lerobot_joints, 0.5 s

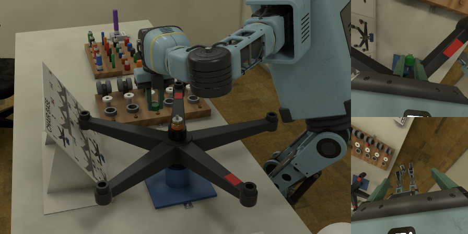R joints 139 35 -73 102 -60 115 -103, 402 -159 454, 0 0 -100, 0 -100 0, 110. L joints 104 93 -87 130 86 -85 -4, 331 423 147, 0 0 -100, -66 -75 0, 24. Torso joints 433. Base. Camera -319 1386 803, 44 -73 -52, -86 -51 0
{"right_j1.pos": 139.5, "right_j2.pos": 34.8, "right_j3.pos": -73.2, "right_j4.pos": 101.5, "right_j5.pos": -60.4, "right_j6.pos": 114.6, "right_j7.pos": -103.5, "right_grip.pos": 100, "left_j1.pos": 104.3, "left_j2.pos": 92.5, "left_j3.pos": -87.3, "left_j4.pos": 130.1, "left_j5.pos": 86.0, "left_j6.pos": -84.7, "left_j7.pos": -3.9, "left_grip.pos": 22, "t1.pos": 433.0, "forward.pos": 0.0, "left.pos": 0.0, "turn_left.pos": 0.0}

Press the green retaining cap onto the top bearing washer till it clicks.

{"right_j1.pos": 138.9, "right_j2.pos": 34.9, "right_j3.pos": -73.4, "right_j4.pos": 101.8, "right_j5.pos": -60.7, "right_j6.pos": 114.3, "right_j7.pos": -103.6, "right_grip.pos": 100, "left_j1.pos": 115.2, "left_j2.pos": 114.3, "left_j3.pos": -85.5, "left_j4.pos": 135.1, "left_j5.pos": 93.8, "left_j6.pos": -95.2, "left_j7.pos": -20.6, "left_grip.pos": 10, "t1.pos": 435.4, "forward.pos": 0.0, "left.pos": -0.3, "turn_left.pos": 0.0}
